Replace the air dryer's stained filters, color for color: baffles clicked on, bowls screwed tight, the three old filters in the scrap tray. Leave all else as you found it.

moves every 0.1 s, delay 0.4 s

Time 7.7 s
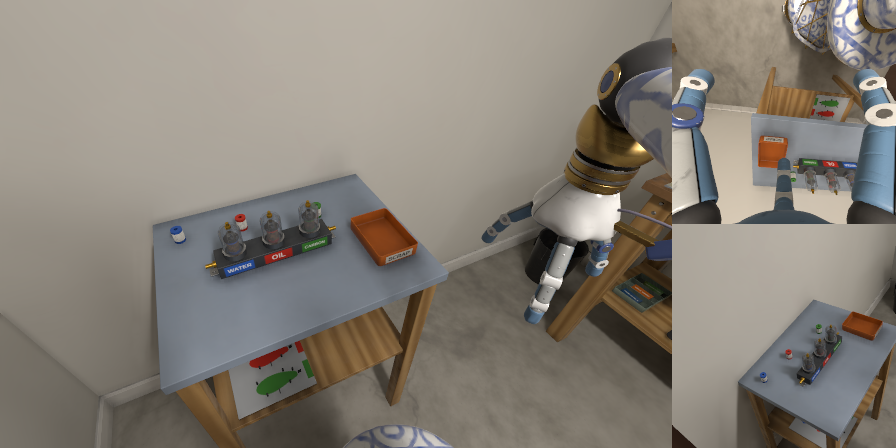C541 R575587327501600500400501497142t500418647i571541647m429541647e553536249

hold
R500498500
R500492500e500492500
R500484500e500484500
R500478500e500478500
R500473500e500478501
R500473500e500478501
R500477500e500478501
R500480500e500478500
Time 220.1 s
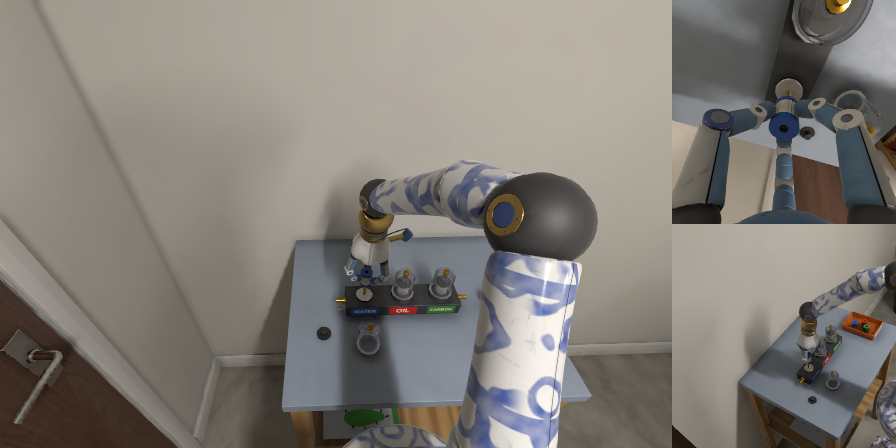C541 R523655383498600509482508402023t500482646i518510646m483510646e553553313

R500516500
R501510500
R501504500
hold
R500500500
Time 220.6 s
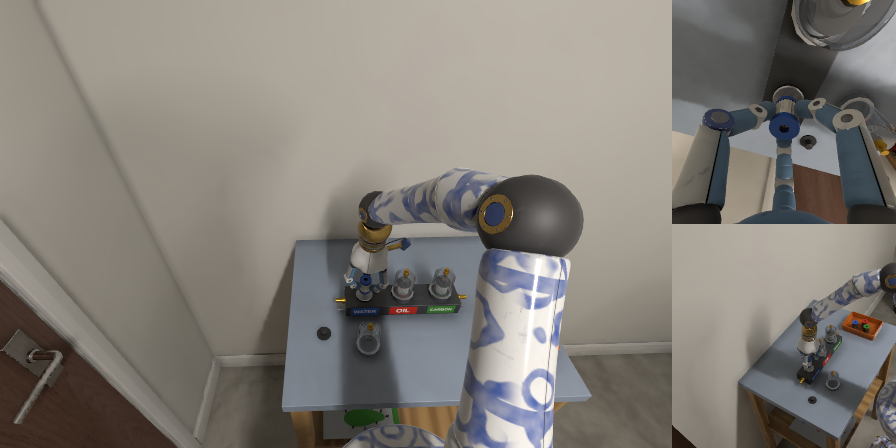C541 R522664383498600509482508402023t500482646i517511646m482510646e553557317

Rt500508496i487494493
R500499500500499500500t500504498i493497497m507496497
R500499500500498500500t500499500i500500501m500500501
Ri501500500m499501500
Rt500499500i501501500m499501500
R500499500500501500500t500498500i502501499m499501499
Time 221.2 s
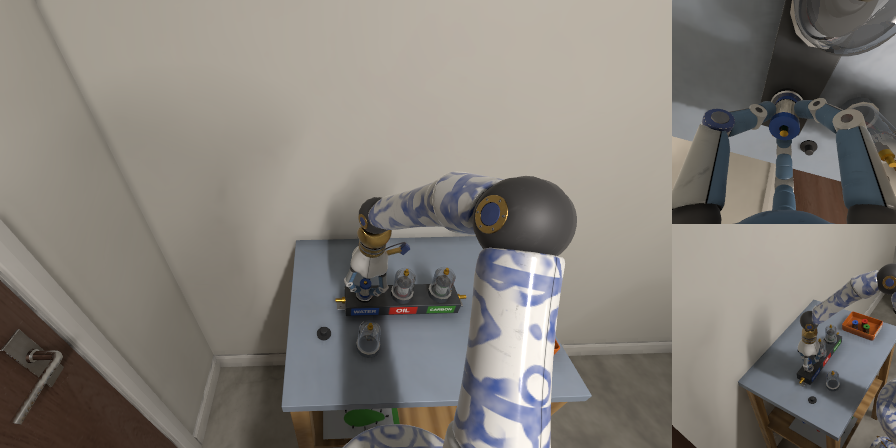C541 R523666383498600509483508402024t500482646i517511646m482510646e554557317

Rt500497500i503502500m498501500
R500496500500501500500t500493500i505503500m495503500
R500492499i504502500m496502500
R501484499
R501478498t500498500
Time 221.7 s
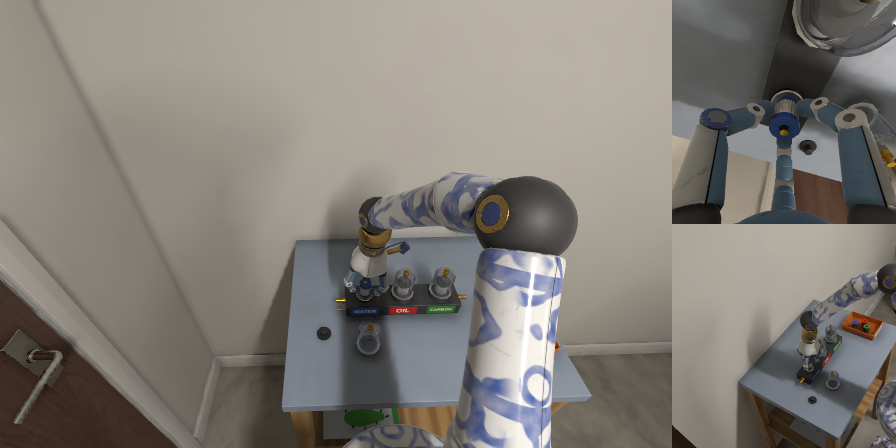C541 R523666383498600509483508402030t500479646i520512647m480512647e554557317

R494477493500499500500
R482483486499496499500
R471495479498494499500
R465509474497492499500
R464518473497492499500
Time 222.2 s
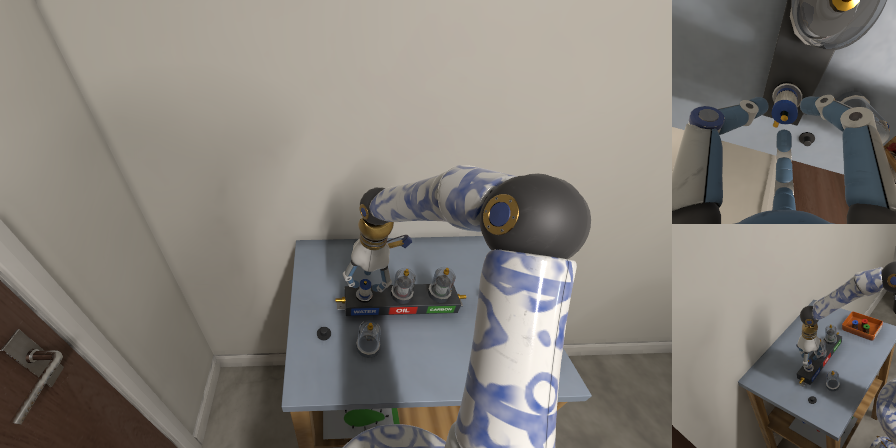C541 R522658381498600509483509402039t500472646i524514647m476514647e553553313

R464523473497492499500
R467526475497491499500
R472528479497491499500
R480526485497492500500
R488521491498494500500
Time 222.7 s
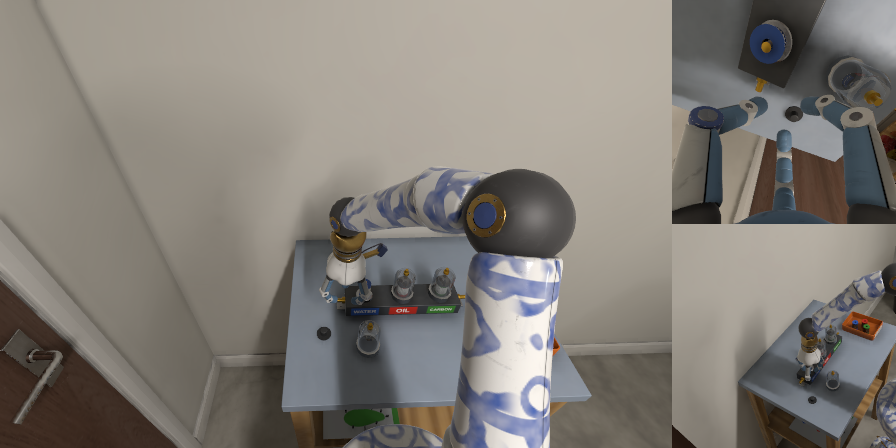C541 R505662369499600505496505400040t500472646i524514647m476514647e546552313

R495513496498496500500
R499505499499498500500
R500501500500499500500
hold
hold
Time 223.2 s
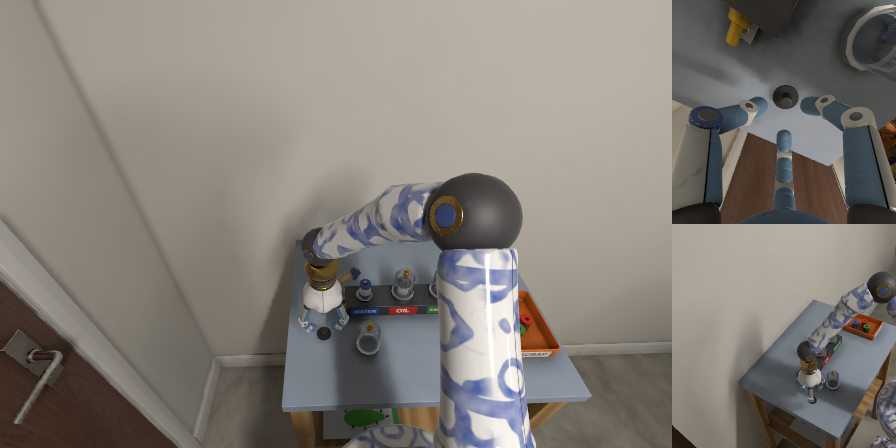C541 R496674362500600500509500400040t500472646i524514647m476514647e540558320

R501503500
R501509499
R501514499
R501516500
R500514500
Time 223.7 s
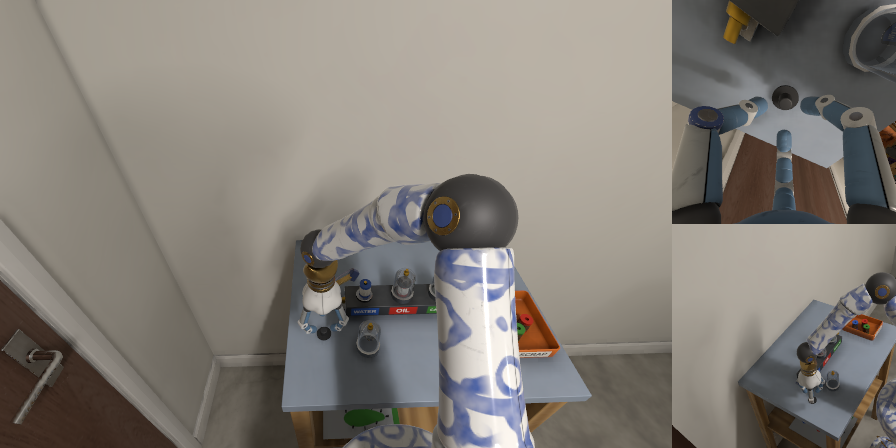C541 R496675362500600500510500400040t500472646i524514647m476514647e540558320

R500510500
R500506500
hold
hold
Ri500499500m501499500
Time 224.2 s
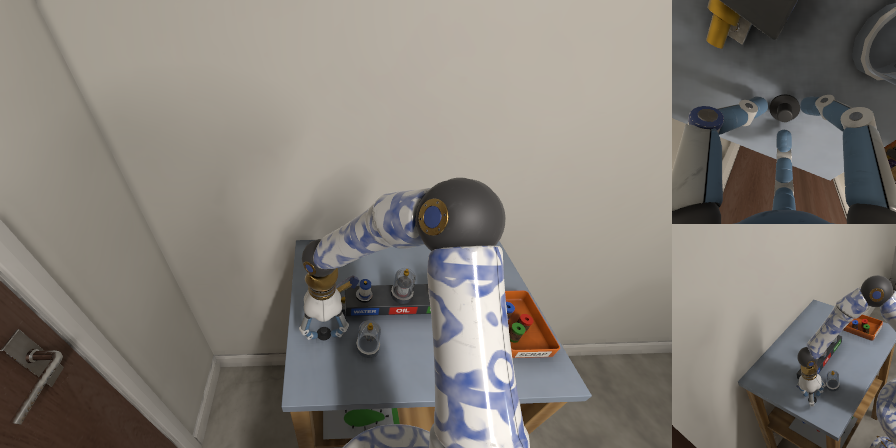C541 R496682361500600500510500400040t500472646i524514647m476514647e539562323

Rt500504500i496497500m505497500
hold
Rt500504500i496498500m505497500
Rt500504500i495498500m505497500
Rt500504500i496498500m505497500
Rt500504500i496497500m505497500
Rt500504501i496497500m505497500
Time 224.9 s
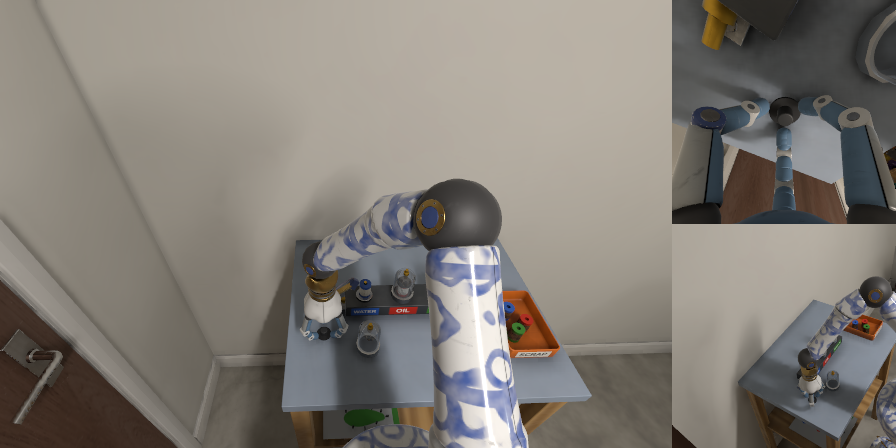C541 R496683361500600500510500400032t500476646i521512647m480512647e539562324

Rt500504501i495497500m505497500
Rt500505500i495497500m505497500
Rt500506499i499500499m501499499
Rt500502499i497499499m503499499
Rt500514493i481490489m519489488
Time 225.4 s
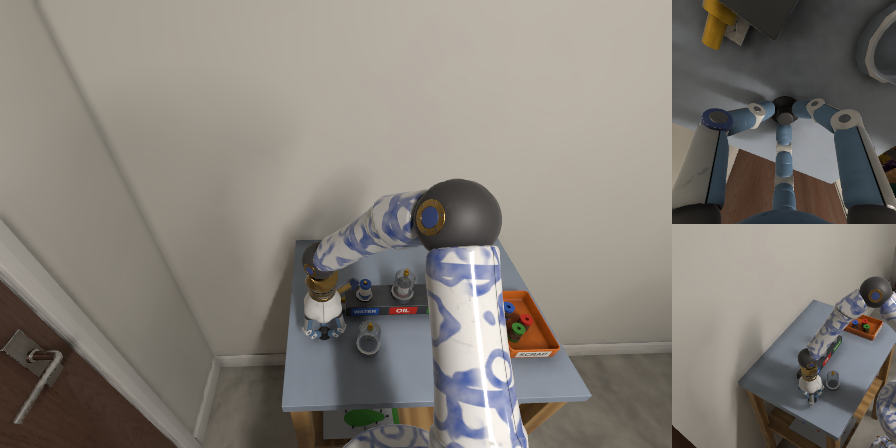C541 R496682361500600500510500400018t500481647i515509647m487508647e539562324

Rt500524485i468481475m533481474
Rt500531478i462478464m539478462
Rm538479463
Rm537480464
Rt500529480
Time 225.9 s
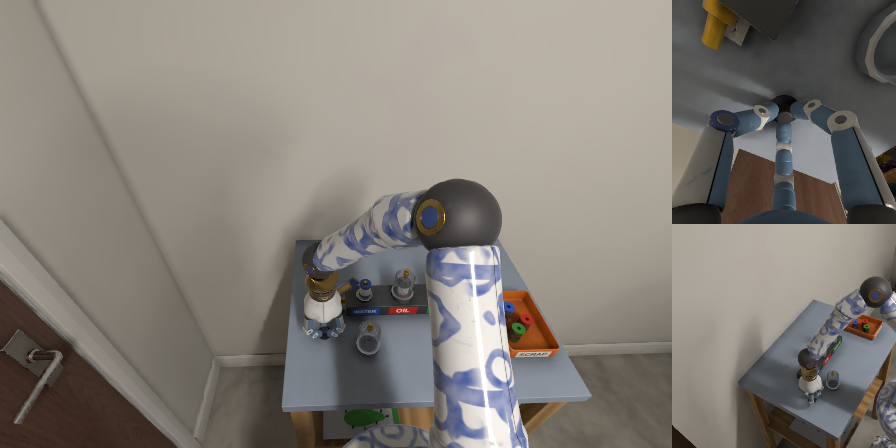C541 R496682361500600500510500400012t500486646i513507647m489506647e539562324

hold
hold
R501493500500501500500
R502483501500503500500
R506471504500505500500
R511462509500506500500
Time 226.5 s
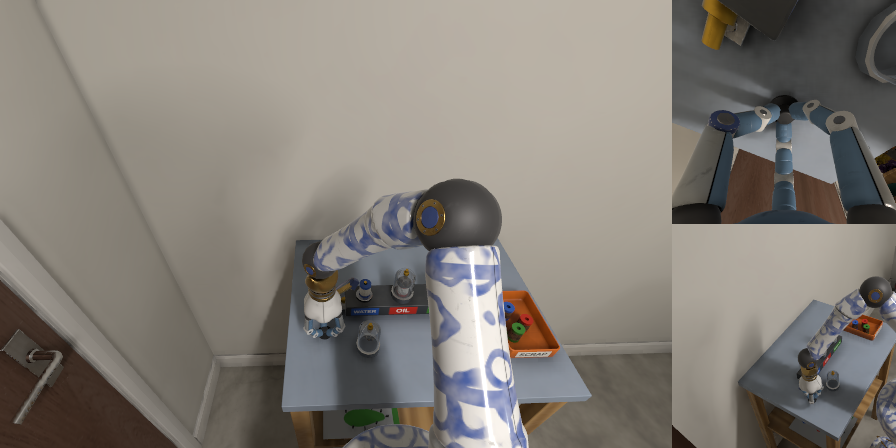C541 R496683361500600500510500400010t500487645i513507646m490506646e539562324

R518459515500507500500
R525460520500507500500
R531465525499507500500
R534469527499507500500
R535475528500507500500
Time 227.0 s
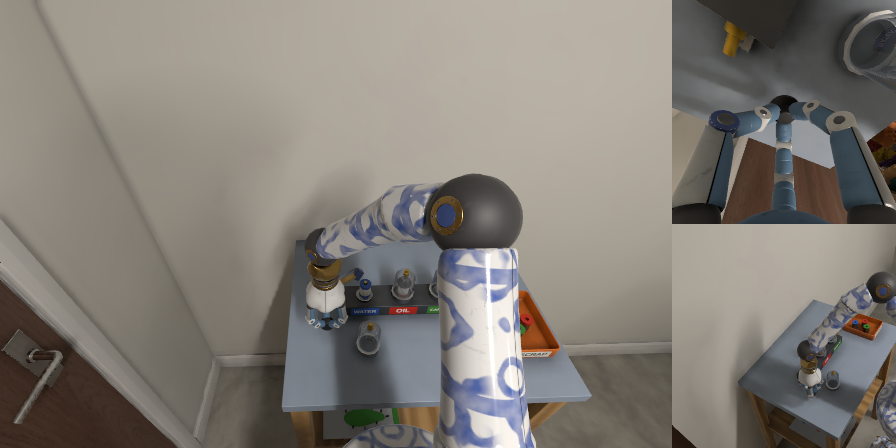C541 R499670364500600500503500400010t500487645i513507646m490506646e543555317

R534482527500507500500
R527493522500506500500
R518504515500506500500
R509508507i462479464m538480463
R503504502500502499500
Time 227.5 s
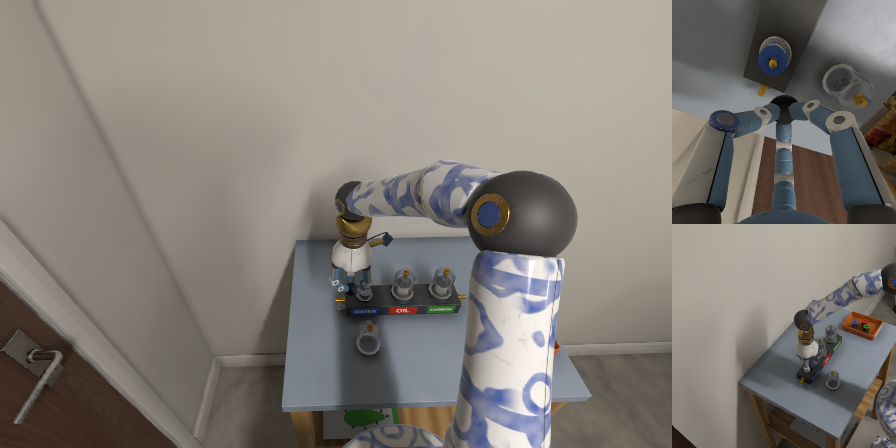C541 R516653377500600500490500401010t500487645i513507646m490506646e552554314

hold
hold
R500500500
R500502500
R499504499
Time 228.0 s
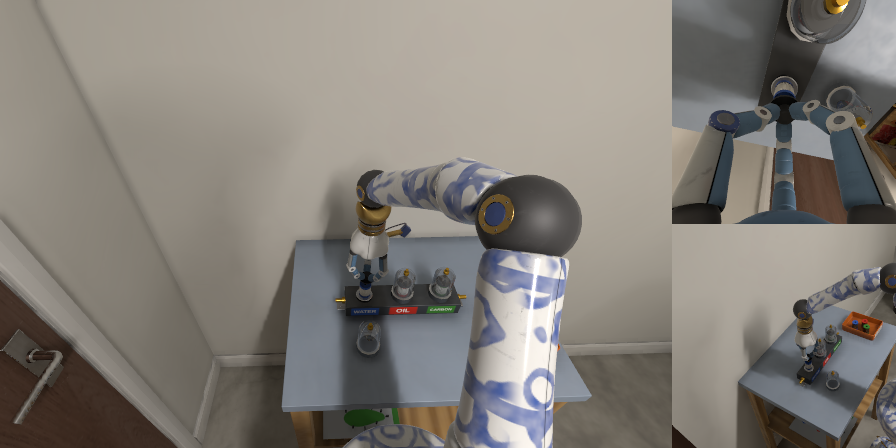C541 R522654383500600500482500402010t500487645i513507646m490506646e553556316

R498505499
R498505499
R499505499
R500505500
R500505500
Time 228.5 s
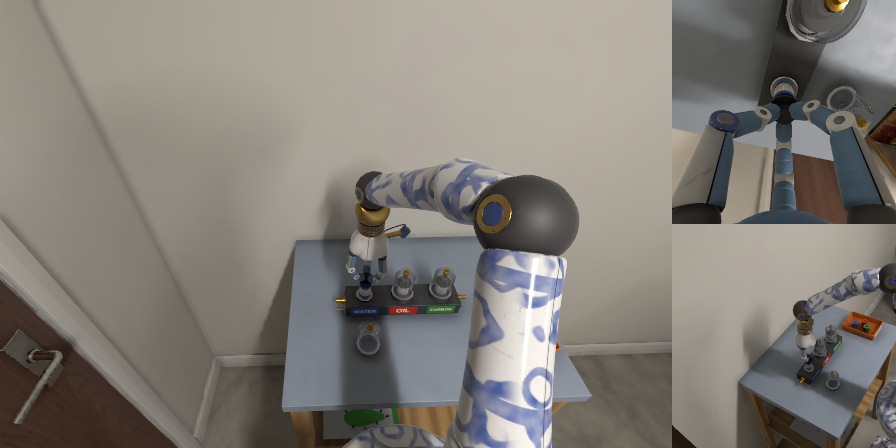C541 R522655382500600500483500402010t500487645i513507646m490506646e553556317

R500505500
R500506500
R500505500t500528481m538481463
hold
hold
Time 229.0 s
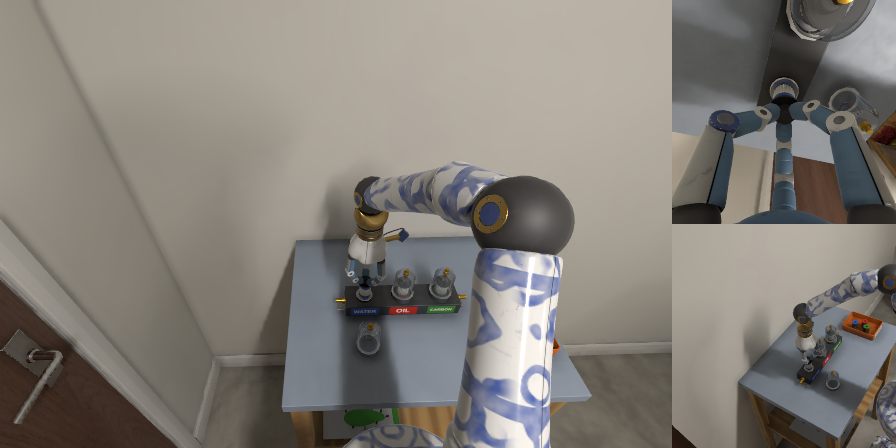C541 R522658382500600500483500402010t500487645i513507646m490506646e553557318

R500505500
R500508501
R500510501
R501512501t500529480i463479466m536479465
R501514501
R501514501
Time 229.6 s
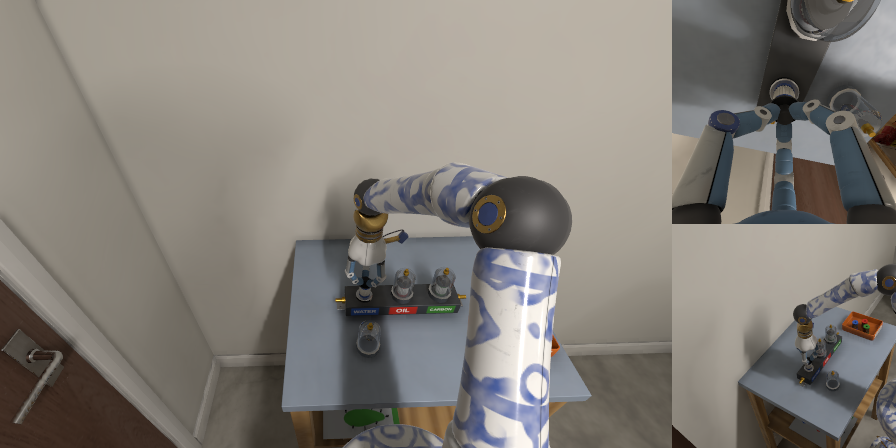C541 R522659383500600500483500402010t500487645i513507646m490506646e553558319

hold
hold
R500509501
R500504501
R500501501
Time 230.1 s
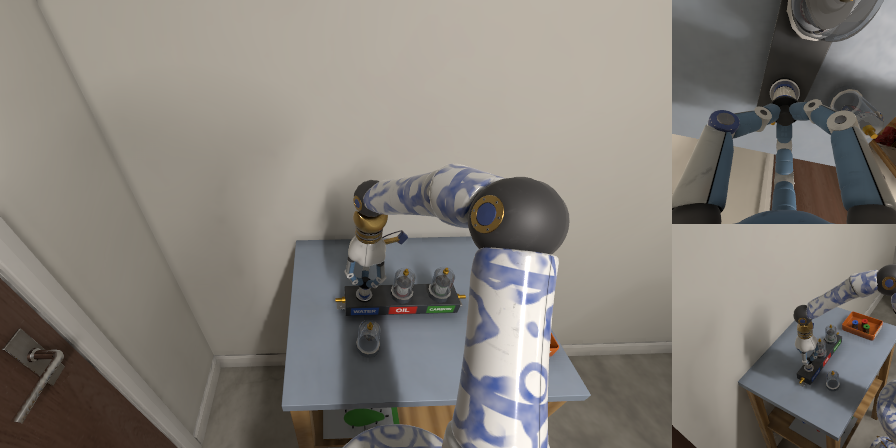C541 R522660383500600500483500402010t500487645i513507645m490506645e553558319

R501498501
R501498501
hold
hold
R500498501501499500500t500516491i478487486m521488485
R500498501501498500500t500501500i499500500m501500500
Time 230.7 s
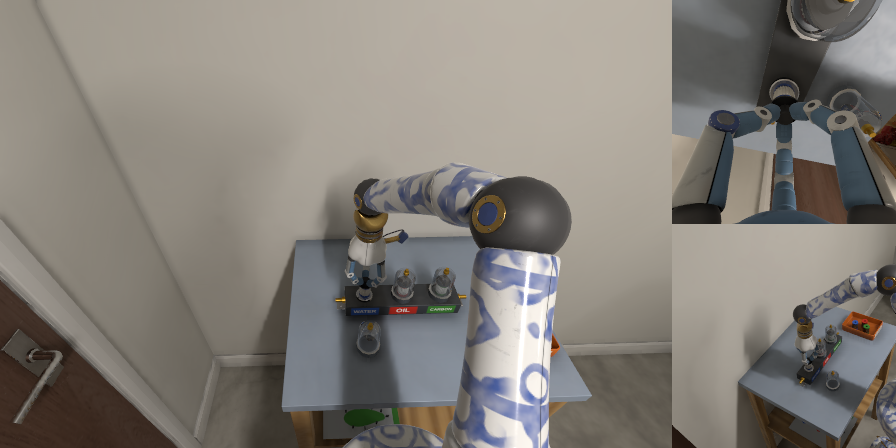C541 R522659382500600499483499402010t500487645i513508646m490506646e553558318

Rt500499500i501500500m499500500
R500499500500500500500t500499500i501500500m499500500
Rt500498499i501500499m499500499
R500500500500501500500t500498499i501500499m499500499
Rt500490500i507504499m490505499
R500499500500501500500t500485501i512507500m485508500
R500497500t500481501i515509500m483510500
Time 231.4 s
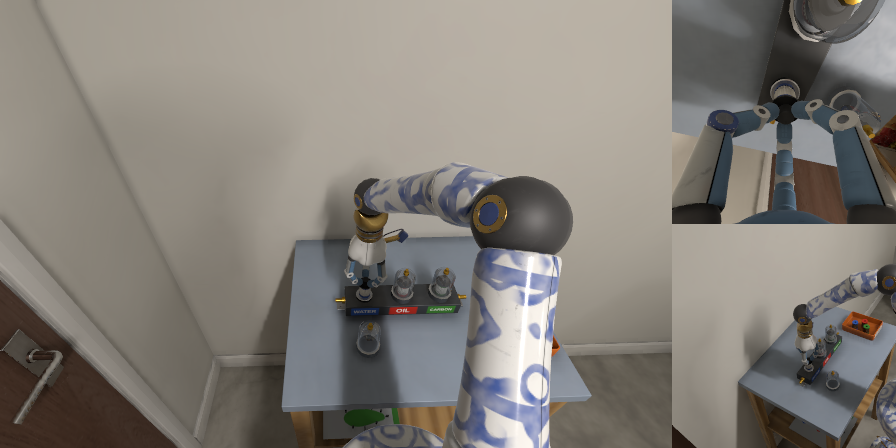C541 R522659382500600500484500401015t500485646i515509647m488508647e553557318

R500495500t500485501i513507501m486508501
R500491500
R500488498
R501484491
R501482480500499500500
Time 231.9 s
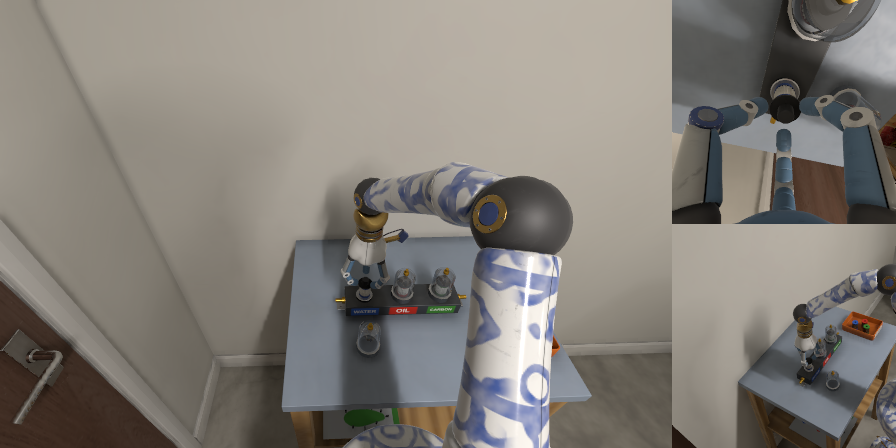C541 R522658382500600500483500402049t500467646i528516646m473516646e553557317

R502489464
R503500451500498500500
R503508448
R503512451499498500500
R501514463
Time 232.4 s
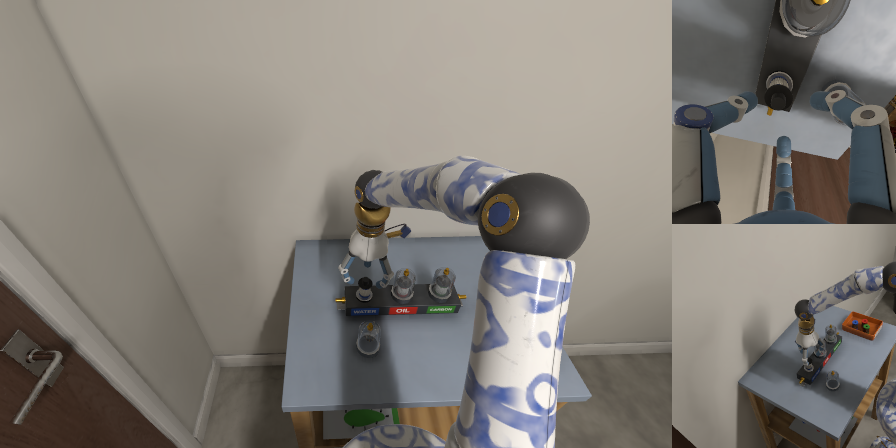C541 R522651377500600501483501401061t500461647i533519647m467519647e553550309

R501513477
R501508489
hold
R500500500
hold
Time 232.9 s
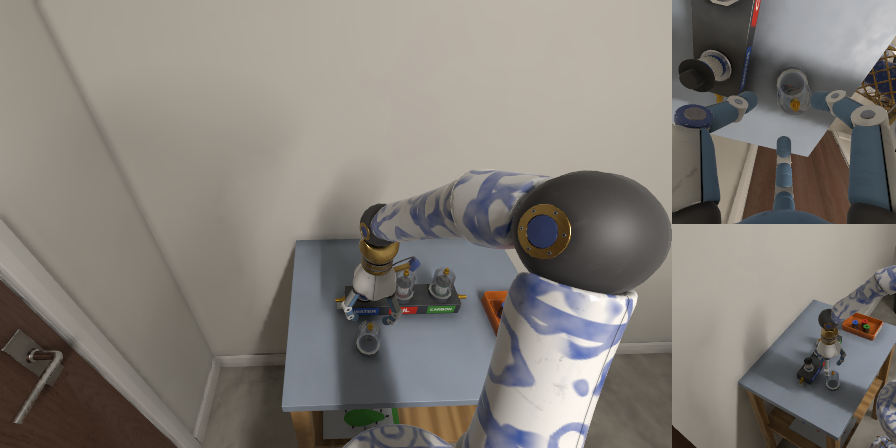C541 R523656354500600501486501401061t500461647i534519647m467519647e551542296

hold
hold
R500509501
R500520501
R500529501
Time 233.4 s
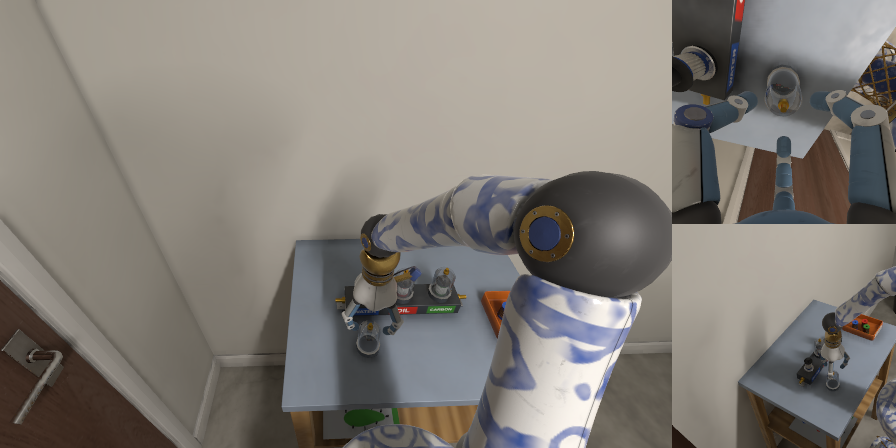C541 R523657352500600500486500401061t500461647i534519647m467519647e551542296

R500532500
R501528500
R501521500
R500510500
hold
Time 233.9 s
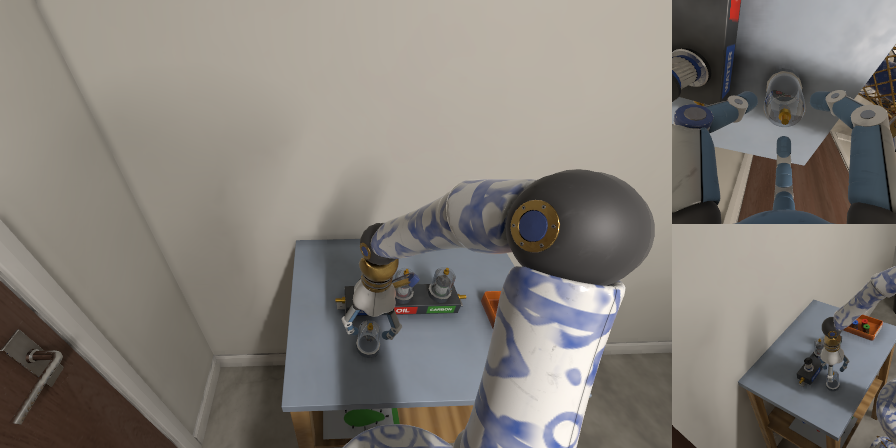C541 R523666353500600500486500401061t500461647i534519647m467519647e552547304

R500500500
hold
Rt500503500i497499500m503499500
Rt500505500i495497500m505497500
Rt500505500
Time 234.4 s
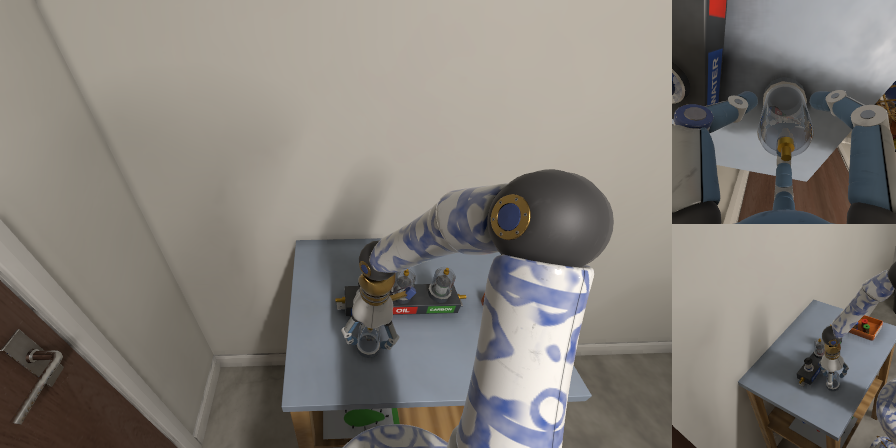C541 R523674353500600500486500401061t500461647i534519647m467519647e552549308

Rt500505500i495497500m505497500
Rt500505500i495497500m505497500
Rt500505500i495497500m501500500
Rt500502500i500500499
Rt500510497i487493495m514492495
Rt500519492i474485487m527484487
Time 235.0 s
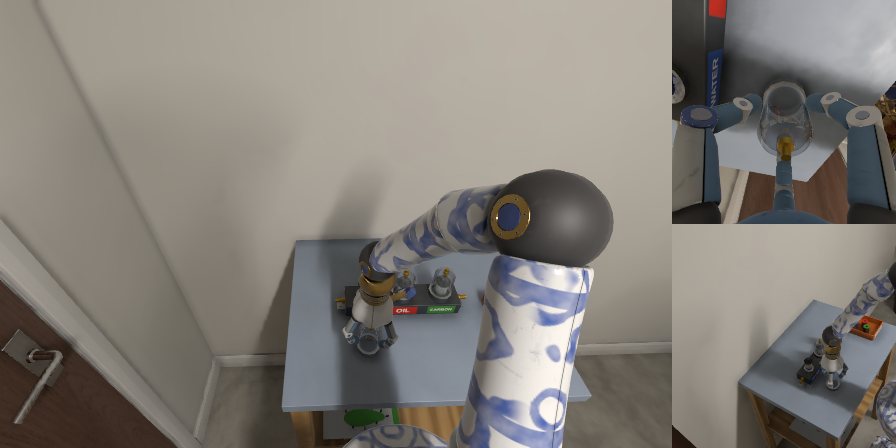C541 R523674353500600500486500401049t500467647i528516647m471516647e552549308

Rt500527487i466480480m535480479
R500498500500499500500i467481480
R500490500500496500500
R500480500500494500500t500525488
R500466501500492500500i467482481
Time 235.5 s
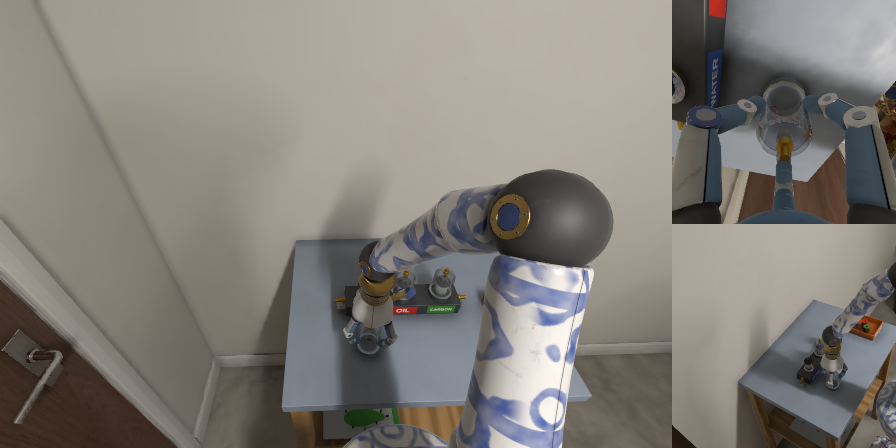C541 R523674353500600500486500401044t500471646i526515646m473515647e552549308

R500455503500491500500
R500449510500491500500
R499450518500490500500
R499458532499489501500
R499468544499489501500
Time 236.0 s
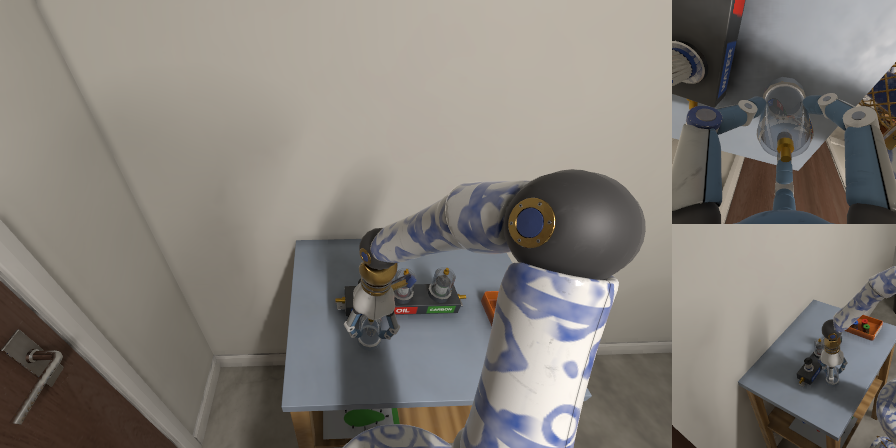C541 R523660353500600500497500400044t500471646i526515646m474516646e553544299

R499482551500490500500
R498493550500491500500
R498502538500492500500
R499506526501493500500
R500505513501495500500
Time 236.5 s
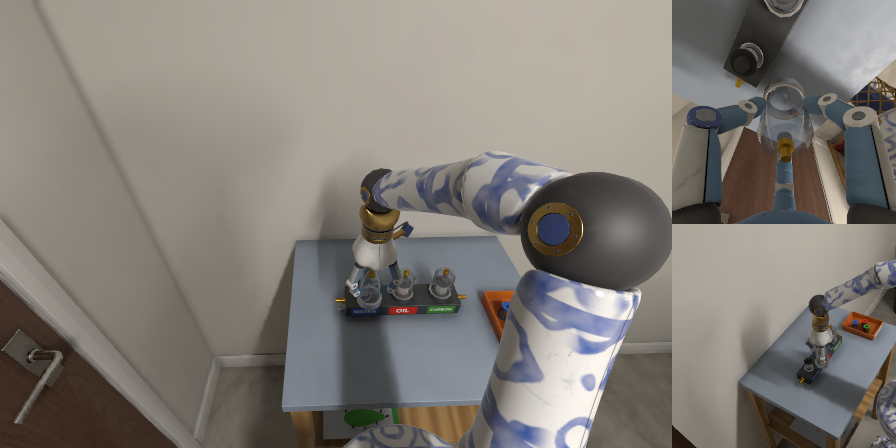C541 R523641371500600500516500401044t500471646i526515646m474516646e555547303

hold
hold
hold
R500510500501499500500
R501521501500497500500
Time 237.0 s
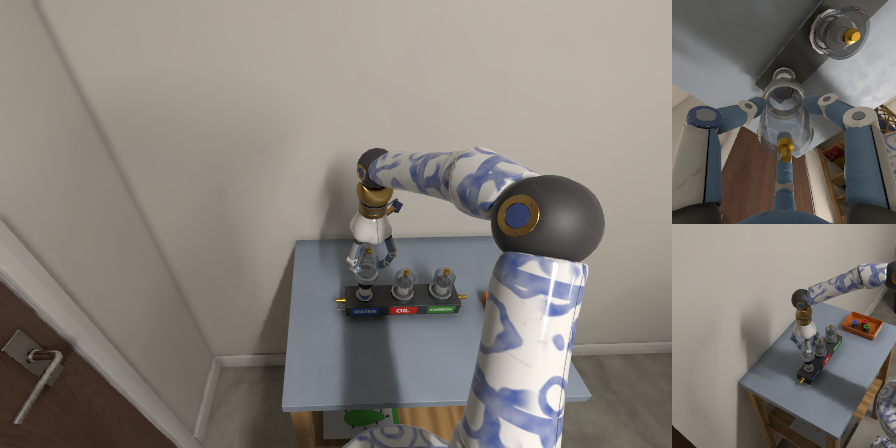C541 R522643382500600499526500403044t500471646i526515646m474516646e556554313

R501529501500495500500
R500531500500495500500
R500527499501495500500
R500520499500496500500i467482481m533479480
R500511500
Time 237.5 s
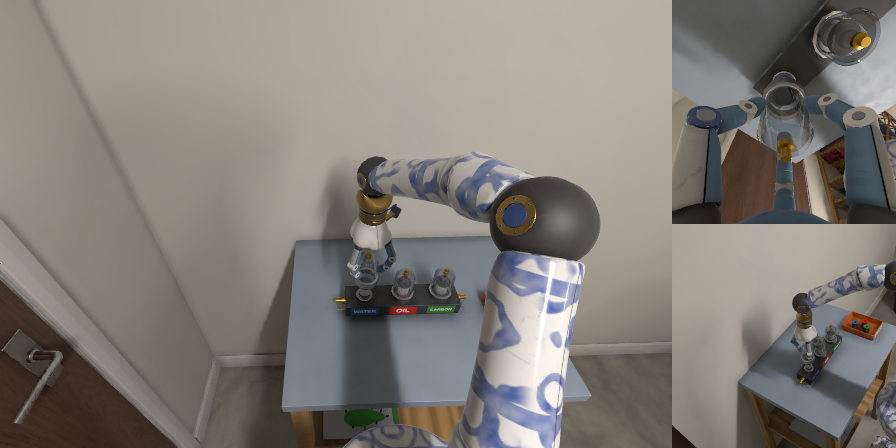C541 R523650383500600500529500404044t500471646i526515646m474516646e557556316

R500504500500499500500
hold
hold
hold
R500501500
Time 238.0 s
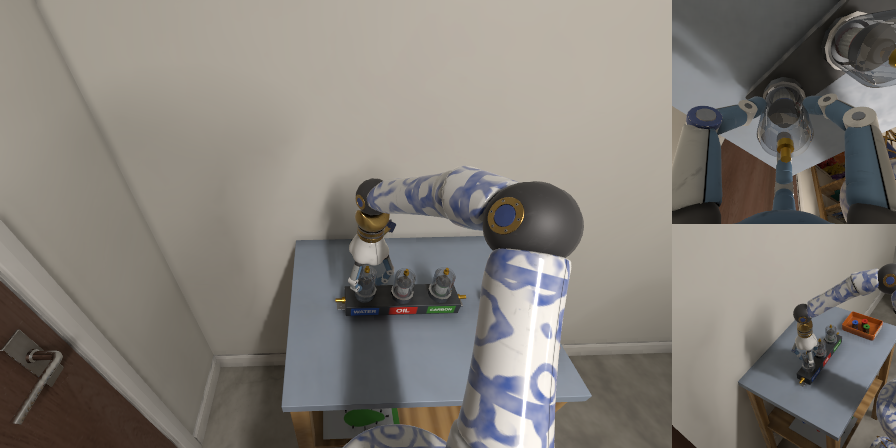C541 R523659383500600500535500406044t500471646i526515646m473516646e558560319

R500503500
R500504500
R500504500
hold
hold
hold
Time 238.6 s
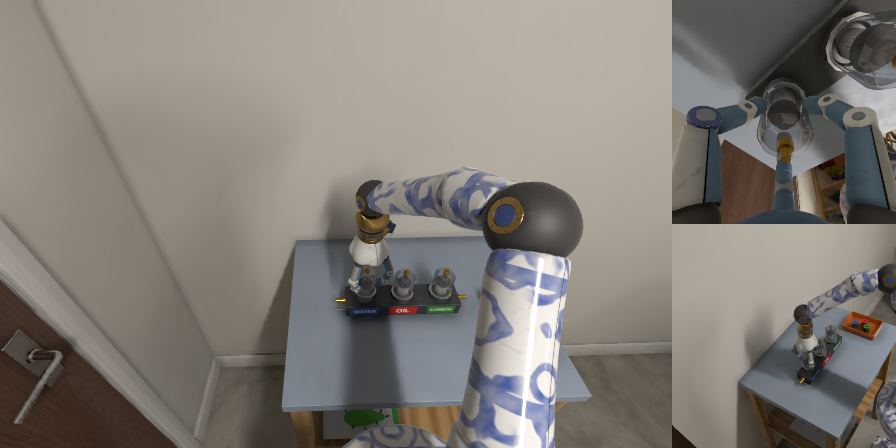C541 R523660383500600500535500406044t500471646i526515646m473516646e558560319

R500500501500508500500
R500500501500518500500
R501499501501529499500
R500499501500538499500
R500499501500549500500
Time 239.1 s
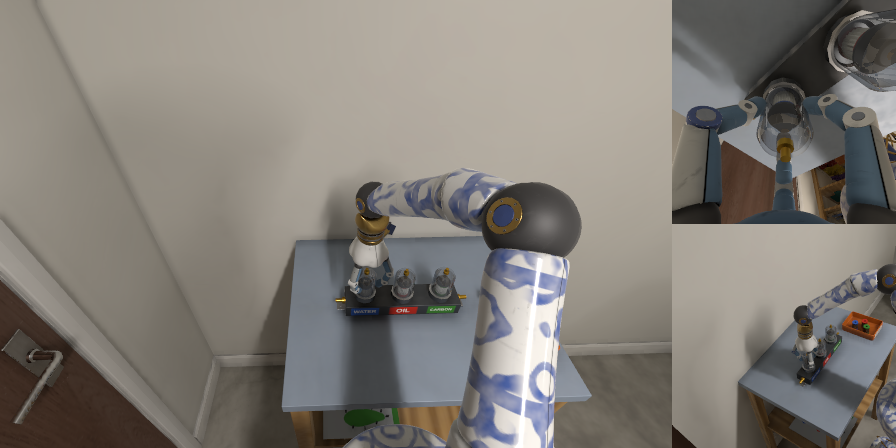C541 R522661383500600499531500405043t500472646i525516646m473516647e558560320

R500499501500556500500
R500499501500559499500
R500499501500561499500
R500499502500561499500
R500499502500560499500
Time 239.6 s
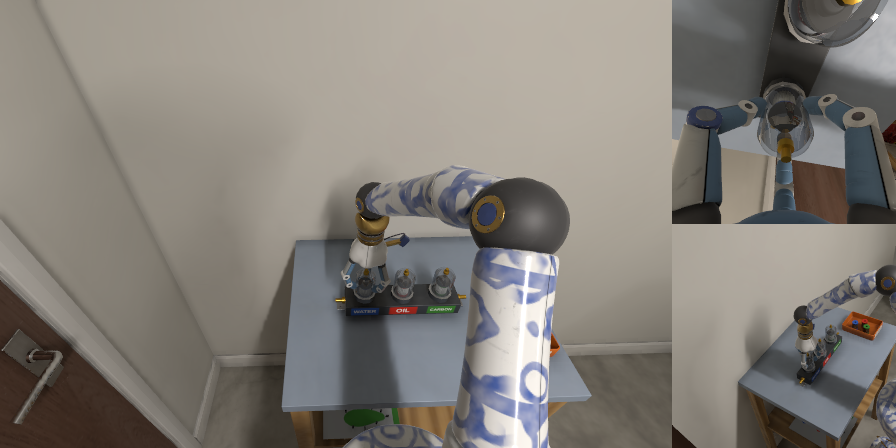C541 R522661383500600500461499408043t500472646i525516646m473516647e552558319

R500499502500560499500
R500499502500561499500
R500499502500560499500t500524489i466483480
R500499502501560499500
R500499502501561499500
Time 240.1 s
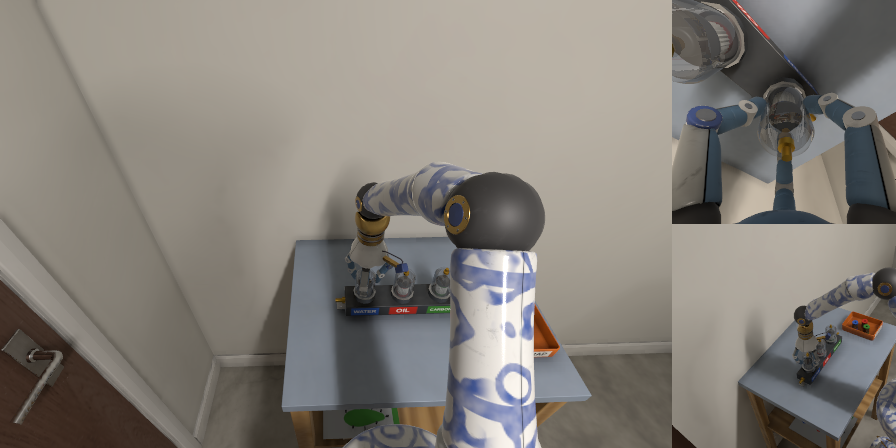C541 R523661382500600499400500490044t500472646i527515646m474516646e543555317

R500499502500560500500i465485480
R501499502500560500500
R501499502500560499500
R501499502500560499500
R501499502500561500500
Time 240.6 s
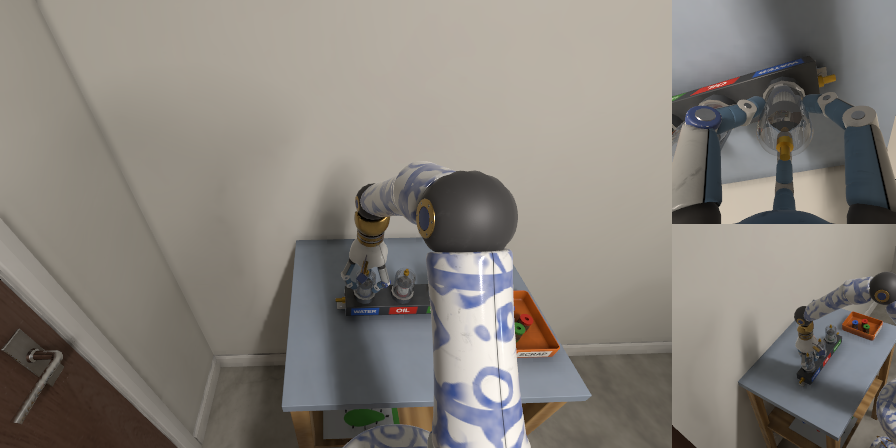C541 R522661382500600500444500583044t500470646i527514646m474515646e536554316

R501499502500560500500
R501499502500560499500
R501499502500560499500
R501499502500561500500t500527488i467486482
R501499502500560500500
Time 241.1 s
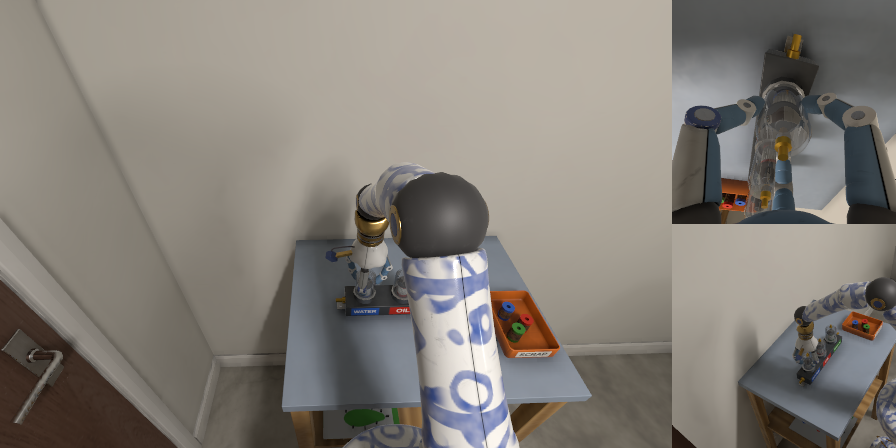C541 R522662382500600500546500589044t500470646i526514646m474514646e528554315

R501499502500560500500
R501499501500560499500
R501499501500560499500
R501499501500560499500i470483482m535483480
R501499501500561500500
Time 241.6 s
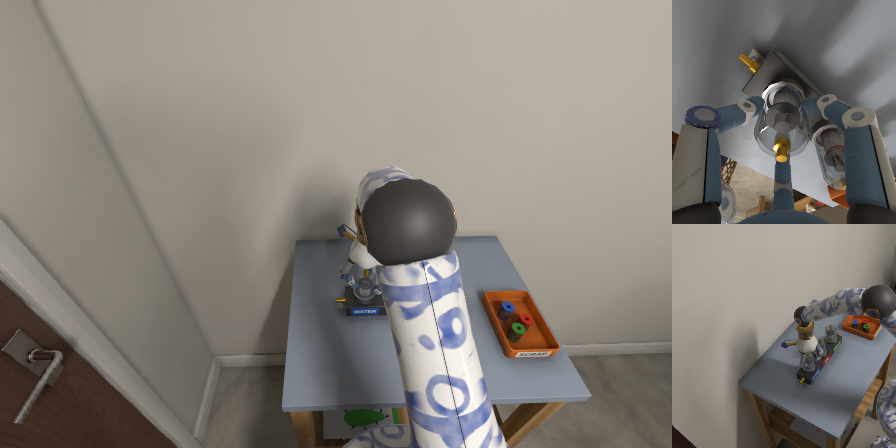C541 R522662382500600500600500503044t500470646i524515646m472514646e520556314

R501499501500561500500
R501499501500558499500
R500499501500550499500
R500499501500539500500
R500499501500522500500
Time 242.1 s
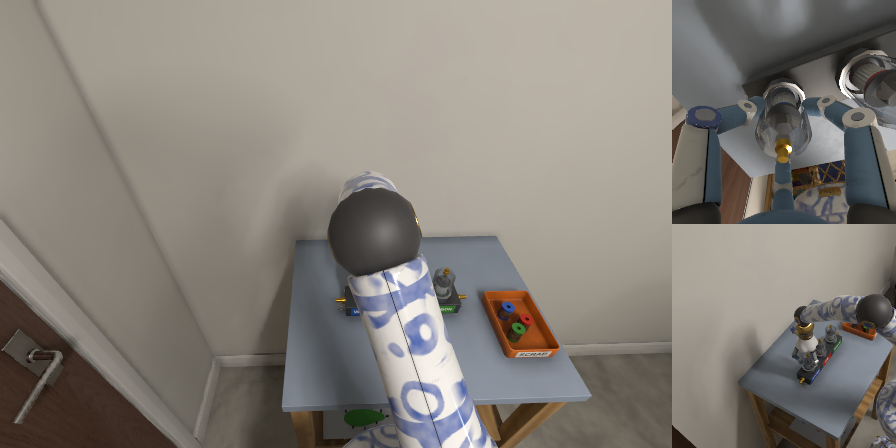C541 R522662382499600500550500414043t500471646i524515646m472515647e512558313

hold
hold
hold
Rt500513495i483490493m519489492
R500499501500498500500t500499500i499500500m501500500
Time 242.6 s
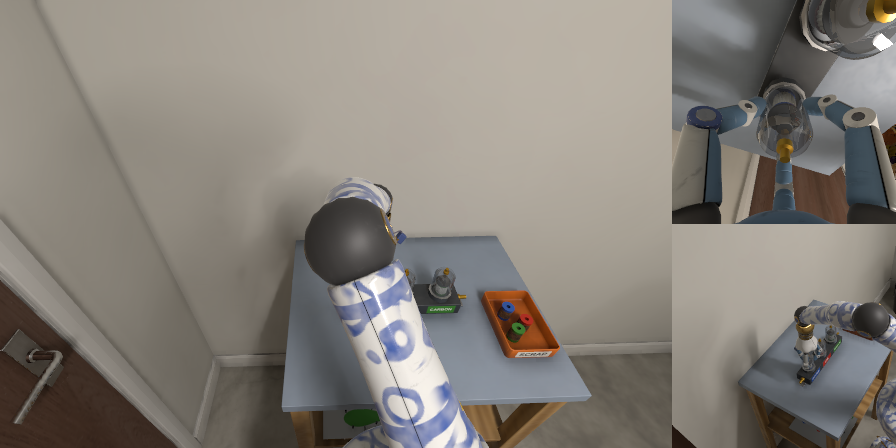C541 R522662382500600500496500400043t500472646i525516646m473516647e507560313

Ri501500500m499500500
Rt500498500i501500500m499500500
R500500501501499500500t500498500i501500500m499500500
Rt500497500i501500500m499501500
R500500500500498500500t500493500i506502499m495503499
R500500500500495500500i507502499m495503499
R500500500500484500500i506502500m497502500
